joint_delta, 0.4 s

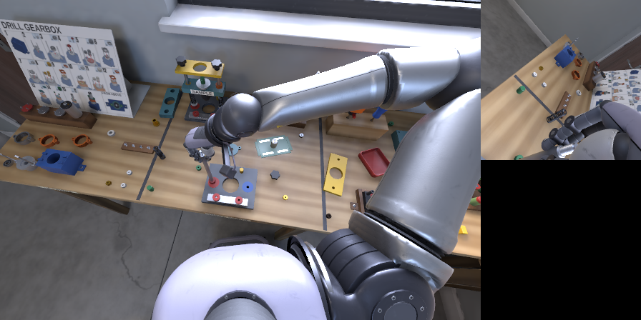R joints 123 37 66 133 90 37 -151, 345 64 196, 0 1 -100, 36 93 1, 3, tips 13 30 104, 21 45 106, 5 48 105, -8 35 50. Torso joints 814. Base. Head -6 63. Camera 114 -8 617, 45 -4 -89, -10 -99 0

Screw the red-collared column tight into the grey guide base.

R504508501506506503494497t500509497i498496498m500494497r500500498 B500500500 E500499
